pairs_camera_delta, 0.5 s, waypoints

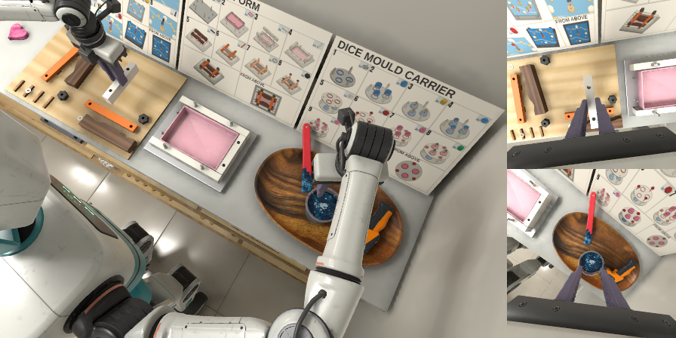R 178 48 778, 0 33 94, 100 1 -1, 45. L -375 -252 965, -1 32 95, 87 47 -15, 19. Base. Camera 962, 0 -33 -94

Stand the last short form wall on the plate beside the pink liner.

R: position x=+0 y=+0 z=+0 rotation rx=+0.0 ry=-0.1 rz=+0.0 | L: position x=+127 y=+84 z=-16 rotation rx=-0.3 ry=+0.6 rz=+0.2 grip=-19 | base forward=+0 left=+0 turn_left=+0.0
